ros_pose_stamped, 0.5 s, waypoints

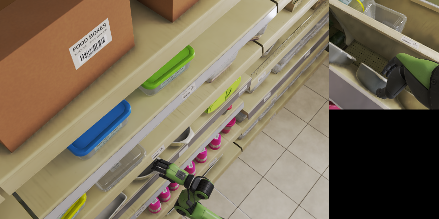R 510 -365 52, 75 -31 -58, 54 -23 81, 44, tips 15 17 124, 21 76 126, 4 76 125, -12 76 122. Camera 411 221 1579, 6 -51 -86, -99 -10 -1
pose: {position: {x: 0.5095, y: -0.3652, z: 0.0516}, orientation: {x: 0.740, y: 0.493, z: 0.254, w: 0.380}}
gripper: {position: 0.0438}
thumb: {thumb_x: 0.0151, thumb_y: 0.0169, thumb_z: 0.1242}
index: {index_x: 0.0209, index_y: 0.0757, index_z: 0.1258}
middle: {middle_x: 0.0041, middle_y: 0.0758, middle_z: 0.1254}
ring: {ring_x: -0.0124, ring_y: 0.0763, ring_z: 0.1217}

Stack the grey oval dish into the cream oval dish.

pose: {position: {x: 0.5284, y: -0.3732, z: 0.0429}, orientation: {x: 0.742, y: 0.488, z: 0.253, w: 0.384}}
gripper: {position: 0.0398}
thumb: {thumb_x: 0.0151, thumb_y: 0.0191, thumb_z: 0.1238}
index: {index_x: 0.0209, index_y: 0.0747, index_z: 0.1253}
middle: {middle_x: 0.0041, middle_y: 0.0750, middle_z: 0.1259}
ring: {ring_x: -0.0124, ring_y: 0.0757, ring_z: 0.1217}
